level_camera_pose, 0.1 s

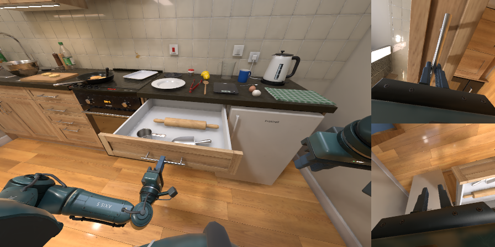R 312 271 196, 7 94 34, -98 0 20, 25. L -101 449 350, 17 -2 99, 1 100 2, 12. Base. Head 12 35. Camera 485, 0 58 81, 100 0 0
R578568299507594534402500520025 L475612338517498599501600502012 B500500500 E500500

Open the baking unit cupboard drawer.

L475612337517498599500600502000 E499500
